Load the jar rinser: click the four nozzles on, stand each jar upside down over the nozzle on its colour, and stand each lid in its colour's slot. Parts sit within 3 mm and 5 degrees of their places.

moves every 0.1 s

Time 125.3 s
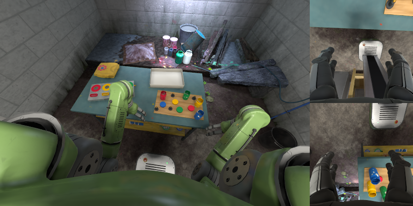C558 R598659293500600500401500513126t518426647i518574647m482574647r482426647e549624240 L464647317500600500599500487126t518574647i518426647m482426647r482574647e449611247 E507559

R500499499 L500500499
B502502503
B508507511
R499500500 B517515521
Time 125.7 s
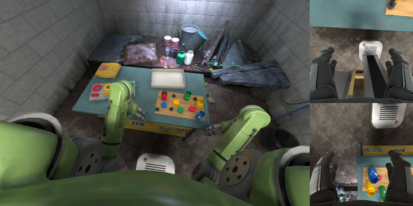C558 R597659294500600500401500513126t518426647i518574647m482574647r482426647e549624241 L463647318500600500599501487126t518574647i518426647m482426647r482574647e449612248 E507559

B526523532
B534530542
L495502506 B540536551
B545541558
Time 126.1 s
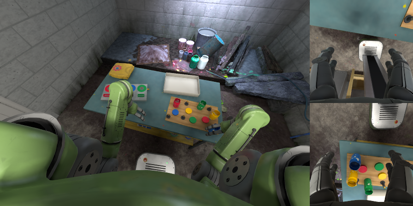C558 R597659294500600500401500513126t518426647i518574647m482574647r482426647e548624241 L463647318500600500599500487126t518574647i518426647m482426647r482574647e448612248 E507559

B548545563
B550548566
B551548566
B550547566
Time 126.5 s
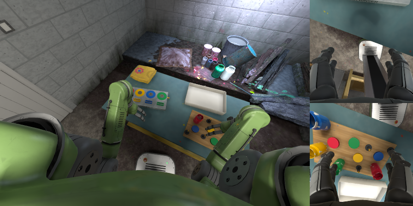C558 R597659293500600500401500513126t518426647i518574647m482574647r482426647e551624236 L463647317500600500599500487126t518574647i518426647m482426647r482574647e451611244 E507559

B548545563
B545542558
B540537551
B533530544
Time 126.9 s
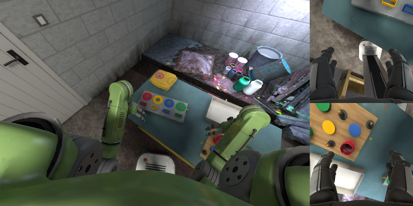C559 R598659292500600499401500513126t518426647i518574647m482574647r482426647e551624236 L464647316500600500599500487126t518574647i518426647m482426647r482574647e452611243 E507559

B526524535
B519516524
B510508512
hold
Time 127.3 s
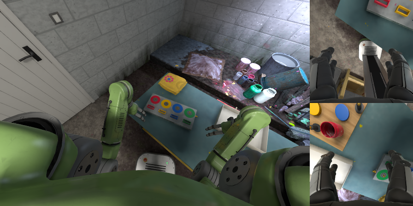C559 R598659292500600499401500513126t518426647i518574647m482574647r482426647e551624238 L464647316500600500599500487126t518574647i518426647m482426647r482574647e451611244 E507559

hold
R502500498
hold
hold
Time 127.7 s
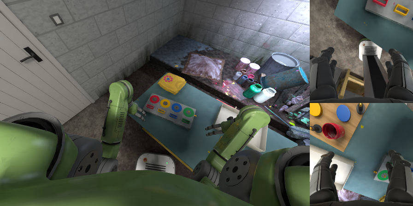C558 R597659294500600500401500513126t518426647i518574647m482574647r482426647e549624241 L463647318500600500599500487126t518574647i518426647m482426647r482574647e449611247 E507559

hold
hold
L500500499
hold
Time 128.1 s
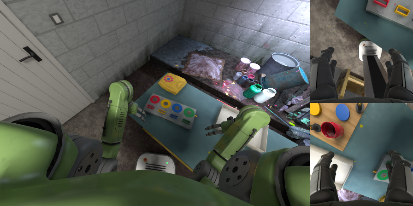C558 R598659293500600500401500513126t518426647i518574647m482574647r482426647e550624240 L464647317500600500599500487126t518574647i518426647m482426647r482574647e450611246 E507559

hold
E497500
E480501
E450502
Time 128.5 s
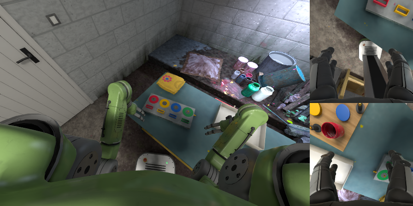C558 R595659297500600500400500509126t518426647i518574647m482574647r482426647e549624242 L461647316500600500600500491126t518574647i518426647m482426647r482574647e449611245 E505559

E415504
E387505
E374505
E378505
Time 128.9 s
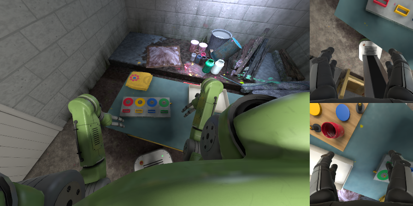C560 R559659333500600500406500465126t518426647i518574647m482574647r482426647e540624264 L429647292500600500594500534126t518574647i518426647m482426647r482574647e449611223 E480560

E400504
E435503
hold
hold
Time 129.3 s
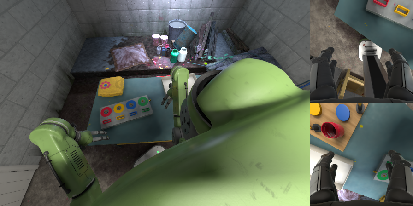C560 R529659346500600500420500441126t518426647i518574647m482574647r482426647e530623275 L415647271500600500581500559126t518574647i518426647m482426647r482574647e454611210 E463560

hold
hold
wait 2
R515503504t500502500i500498500m500498500r500502500
R531506509t500508500i500492500m500492500r500508500e501501508
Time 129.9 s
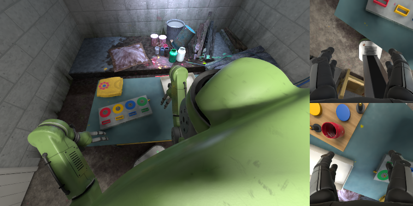C560 R530659347500600500420500440126t518427647i518573647m482573647r482427647e530624275 L415647270500600500580500560126t518574647i518426647m482426647r482574647e454611210 E463560

R544509513500501500500t500512500i500488500m500488500r500512500e502498512
R548510515t500510500i500489500m500489500r500511500
R550512516t500508500i500489500m500489500r500510500
R551514516501501499500t500506500i500489500m500489500r500511500
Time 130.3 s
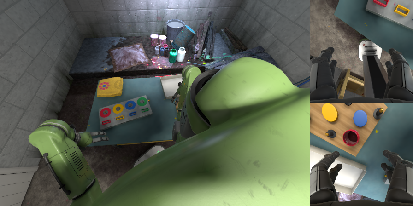C560 R548664353499600499420499441103t518440647i518559647m482559647r482441647e532624282 L415647270500600500580500560126t518574647i518426647m482426647r482574647e454611209 E463560

R551515515t500505500i500489500m500489500r500511500
R550516515t500506500i500489500m500489500r500511500
R547520514500501499500t500507500i500489500m500489500r500511500
R543523513t500508500i500489500m500489500r500511500
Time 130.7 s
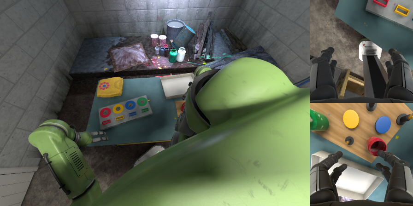C560 R568671360499600499419499442081t518448647i518545647m482545647r482455647e538627292 L415647270500600500580500560126t518574647i518426647m482426647r482574647e454611209 E463560

R533526510501501499500t500508500i500489500m500489500r500511500
R520526506t500509500i500489500m500489500r500511500
R509517502t500509500i500495500m500495500r500505500
Rt500510500i500496500m500496500r500505500
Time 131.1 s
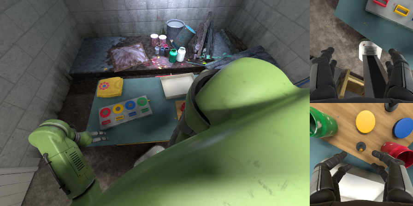C560 R578681363499600499418499442058t518459647i518533647m482533647r482467647e542629296 L415647270500600500580500560126t518574647i518426647m482426647r482574647e454611209 E463560

Rt500500499i500497499m500497499r500503499
Rt500506498i500487497m500487497r500513497
Rt500503500i500499500m500499500r500501500
Rt500505501
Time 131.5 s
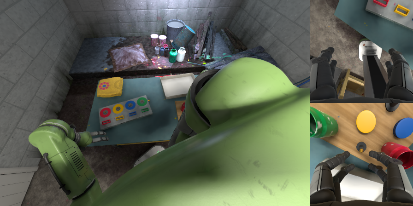C560 R578681363500600500418500442043t518466646i518526646m482526646r482474646e542629296 L415647270500600500580500560126t518574647i518426647m482426647r482574647e454611209 E463560

R499500498t500501500i500502500m500502500r500498500
R499499498t500503500i500502500m500502500r500498500
Rt500502500i500502500m500502500r500498500
hold
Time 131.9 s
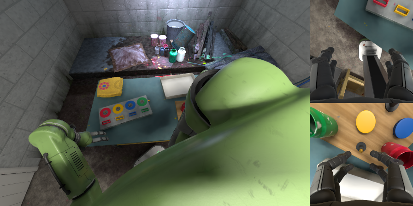C560 R578681363500600500418500442044t518469646i518529646m482529646r482471646e542630295 L415647270500600500580500560126t518574647i518426647m482426647r482574647e454611209 E463560

hold
R500514500t500503500i500497500m500497500r500503500
R500527501t500508500i500492500m500492500r500508500
R500531500t500512500i500488500m500488500r500512500
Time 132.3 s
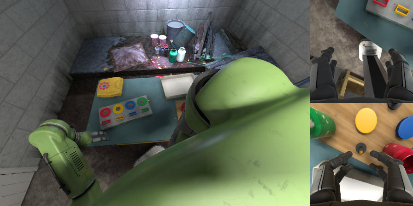C560 R578687363500600500418500442039t518473647i518527646m482528646r482473646e542631296 L415647270500600500580500560126t518574647i518426647m482426647r482574647e454611209 E463560

R500524500t500512500i500488500m500488500r500512500
R499515499t500511500i500488500m500488500r500512500
R499506499t500504499i500495499m500495499r500505499
Rt500511496i500484494m500484494r500516494
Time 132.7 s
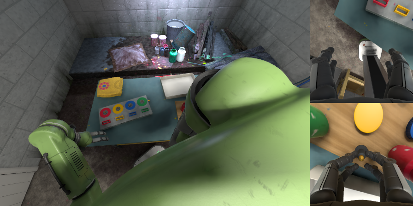C560 R578694363500600500418500442015t518485647i518516647m482514646r482486646e542633295 L415647270500600500580500560126t518574647i518426647m482426647r482574647e454611209 E463560

Rt500517491i500475487m500477488r500523488
R500500499t500519490i500473486m500477487r500523487
Rt500518491i500475487m500484491r500516491
R499497500
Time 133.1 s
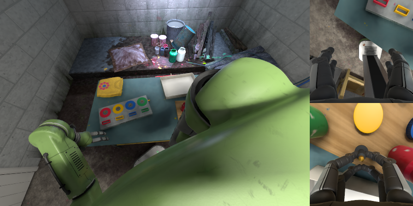C560 R578694363500600500418500442011t518487645i518514645m482505642r482495642e542633295 L415647270500600500580500560126t518574647i518426647m482426647r482574647e454611209 E463560

R493487503i500474487
R486476508
R474469514500501501500
R462469518499501501500
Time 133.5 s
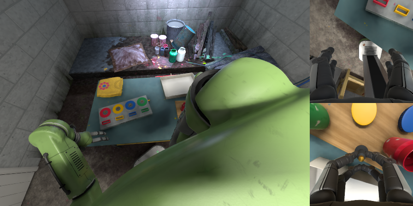C560 R572686367500600500418500443011t518487645i518514645m482505642r482495642e540631297 L415647270500600500580500560126t518574647i518426647m482426647r482574647e454611209 E463560

R452475514
R447481507
R444488500
R443492496501500501500
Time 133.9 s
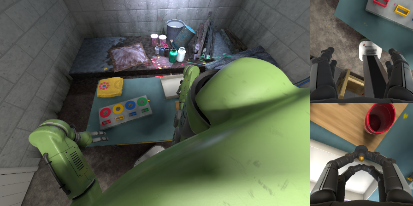C560 R554678370500600499418500443011t518487645i518514645m482505642r482495642e535630297 L415647270500600500580500560126t518574647i518426647m482426647r482574647e454611209 E463560

R442496493
R443498492
R442499493
R443499494500500500500
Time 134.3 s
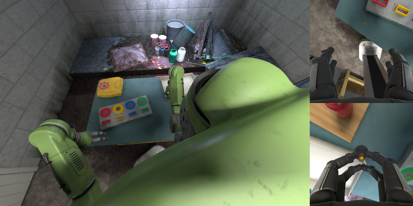C560 R528677368500600500418500443011t518487645i518514645m482505642r482495642e530631293 L415647270500600500580500560126t518574647i518426647m482426647r482574647e454611209 E463560

R443500494
R443501493
R442501493
R443501493
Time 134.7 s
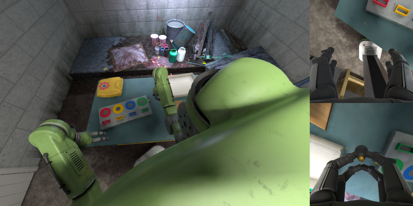C560 R504677366501600500418501443011t518487645i518514645m482505642r482495642e524632294 L415647270500600500580500560126t518574647i518426647m482426647r482574647e454611209 E463560

R443501493
R443501493
R443501493500499501500
R443502493
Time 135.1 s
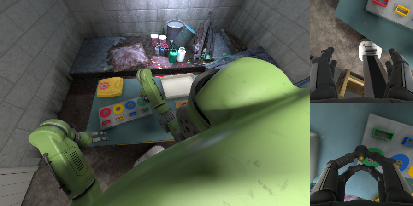C560 R480678363501600500418501443011t518487645i518514645m482505642r482495642e517632298 L415647270500600500580500560126t518574647i518426647m482426647r482574647e455611209 E463560

R443503493
R443503492
R445503492
R449503493
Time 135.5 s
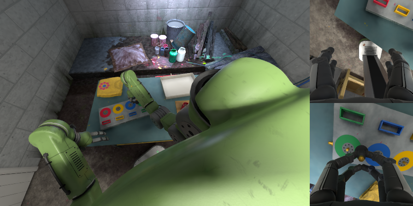C560 R457680360501600500418501443011t518487645i518514645m482505642r482495642e506630302 L415647270500600500580500560126t518574647i518426647m482426647r482574647e455611209 E463560

R460504495
R473504496
R487503498
hold
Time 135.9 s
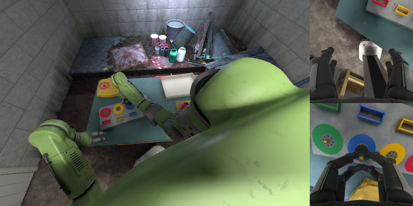C560 R445681359501600500418501443011t518487645i518514645m482505642r482495642e499627305 L416647270500600500580500560126t518574647i518426647m482426647r482574647e455611209 E463560

hold
hold
hold
hold
hold
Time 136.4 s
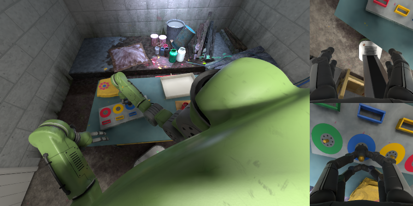C560 R444682359500600500418500443011t518487645i518514645m482505642r482495642e499628305 L415647270500600500580500560126t518574647i518426647m482426647r482574647e455611209 E463560

R501499500
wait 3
R500504500
R500508500
R500508500501500500500
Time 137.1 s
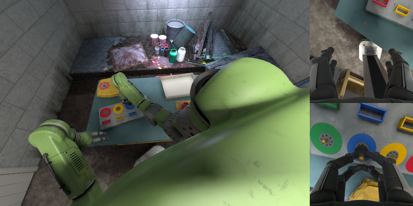C560 R444683359500600500418500443011t518487645i518514645m482505642r482495642e499628305 L415647270500600500580500560126t518574647i518426647m482426647r482574647e455611209 E463560

R501506500
R501506499
R501507499
R500508499
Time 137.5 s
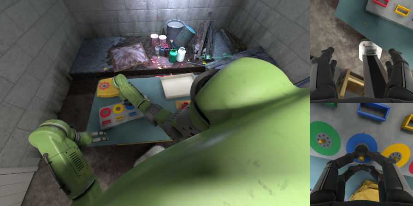C560 R444686359500600501418501443011t518487645i518514645m482505642r482495642e499629305 L415647270500600500580500560126t518574647i518426647m482426647r482574647e455611209 E463560

R501509499
hold
R502507498
hold
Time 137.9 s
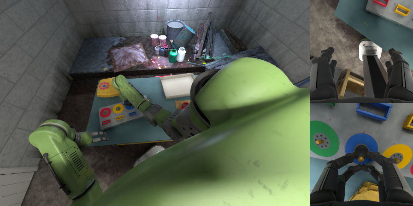C560 R444688360500600501418501443010t518487645i518514645m482505642r482495642e499629305 L415647270500600500580500560126t518574647i518426647m482426647r482574647e455611210 E463560

hold
R502506499m500483491r500517491
R502508499
R502509498
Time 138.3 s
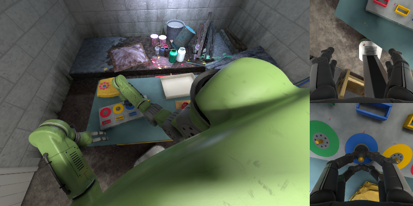C560 R443688360500600501418501443010t519487645i518513645m482505642r482495642e498629306 L415647270500600500580500560126t518574647i518426647m482426647r482574647e454611210 E463560

R502510498t500518491i500474487
Rt500519491i500473487m500482490r500518490
R503510499t500520490i500472486m500481489r500519489
Rt500521490i500471485m500480488r500520488
hold
Rm500479488r500521488
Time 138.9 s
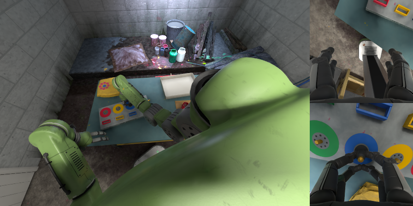C560 R443688360500600501418500443010t519487645i518513644m482505642r482495642e498629306 L415647270500600500580500560126t518574647i518426647m482426647r482574647e454612210 E463560

R503511498
R503512498
R503513498
hold
R503513498
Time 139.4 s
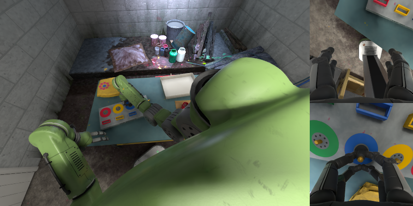C560 R443689360500600501418500442010t519487645i518513644m482505642r482495642e498629306 L415647270500600500580500560126t518574647i518426647m482426647r482574647e454612210 E463560

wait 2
R503514498
R503515498
R503516498
hold
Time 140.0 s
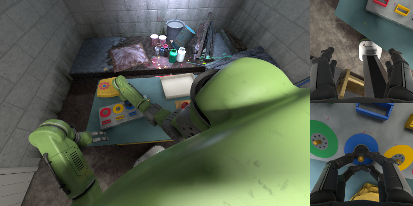C560 R443689360500600501418501442010t519487645i518513644m482505642r482495642e498629306 L415647270500600500580500560126t518574647i518426647m482426647r482574647e454611210 E463560

R503513498
Rt500522489i500470484m500479487r500521487
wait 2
R502504499
R502496499
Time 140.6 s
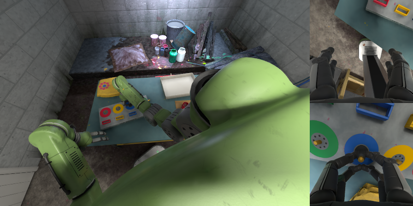C560 R444689360501600501418501442010t519487645i518513644m482505642r482495642e498629306 L415647270500600500580500560126t518574647i518426647m482426647r482574647e455611210 E463560

R501494499500500501500
R501495499
hold
Rt500521490i500470484m500480488r500520488
